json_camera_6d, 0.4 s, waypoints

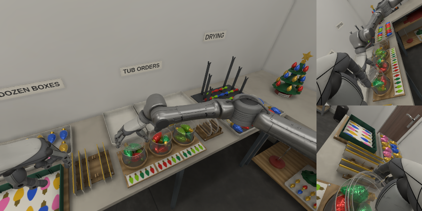R -118 177 683, -3 78 62, -99 7 -14, 104, tips 8 -13 131, 25 120 130, 7 117 132, -11 116 130. L -265 174 372, 10 70 71, -66 58 -48, 28, tips 14 -21 134, 17 -81 136, 7 -47 80, -11 -44 71. Base. Camera 685, 2 -78 -62
{"right": {"position": [-0.118, 0.177, 0.683], "rotation": [0.150, 0.616, -0.774, -0.988, 0.070, -0.136], "gripper": 0.104, "thumb": [0.008, -0.013, 0.131], "index": [0.025, 0.120, 0.130], "middle": [0.007, 0.117, 0.132], "ring": [-0.011, 0.116, 0.130]}, "left": {"position": [-0.265, 0.174, 0.372], "rotation": [0.747, 0.422, -0.514, -0.658, 0.582, -0.478], "gripper": 0.028, "thumb": [0.014, -0.021, 0.134], "index": [0.017, -0.081, 0.136], "middle": [0.007, -0.047, 0.080], "ring": [-0.011, -0.044, 0.071]}, "base": [0.000, 0.000, 0.000]}

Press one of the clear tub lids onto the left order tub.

{"right": {"position": [-0.116, 0.186, 0.688], "rotation": [0.149, 0.620, -0.770, -0.988, 0.072, -0.134], "gripper": 0.101, "thumb": [0.001, 0.005, 0.132], "index": [0.023, 0.099, 0.136], "middle": [0.006, 0.109, 0.134], "ring": [-0.009, 0.104, 0.133]}, "left": {"position": [-0.266, 0.174, 0.373], "rotation": [0.747, 0.422, -0.514, -0.658, 0.582, -0.478], "gripper": 0.027, "thumb": [0.013, -0.021, 0.134], "index": [0.017, -0.081, 0.136], "middle": [0.007, -0.047, 0.079], "ring": [-0.011, -0.044, 0.070]}, "base": [0.000, 0.000, 0.000]}
